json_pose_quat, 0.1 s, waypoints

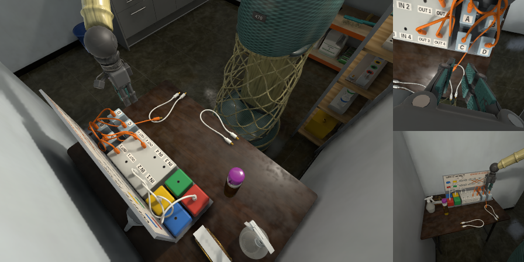R 757 -209 217, 3 4 -100, -18 -98 -4, 27. Base. Camera 951 336 801, -36 -35 -86, -65 76 -4
{"arm": {"position": [0.757, -0.209, 0.217], "rotation": [0.021, -0.995, 0.093, -0.014], "gripper": 0.027}, "base": [0.000, 0.000, 0.000]}

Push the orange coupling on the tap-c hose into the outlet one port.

{"arm": {"position": [0.735, -0.214, 0.187], "rotation": [0.066, -0.981, 0.156, 0.094]}}
